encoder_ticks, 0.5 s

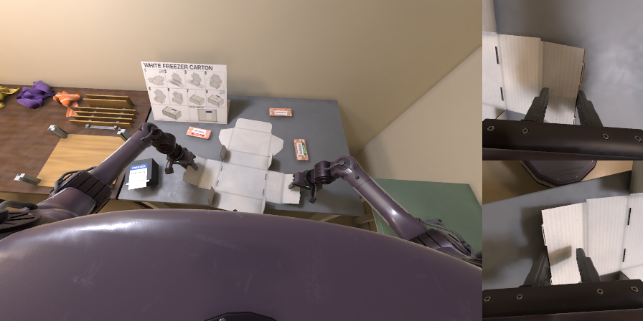R joints 13 38 -38 77 -58 -32 94, 403 -218 38, 3 23 -97, 11 97 23, 40. L joints 27 34 -37 54 -65 -27 71, 461 279 39, -2 -23 -97, 11 97 -23, 41. Torso joints 945. Base. Camera 118 6 836, 45 4 -89, 9 -100 0
2200,2478,1617,2920,1387,1689,3116,40,2352,2434,1625,2664,1309,1746,2858,41,945,0,0,2048

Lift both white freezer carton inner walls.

2184,2478,1650,2943,1368,1756,3119,28,2349,2429,1658,2668,1256,1802,2867,28,945,0,0,2048
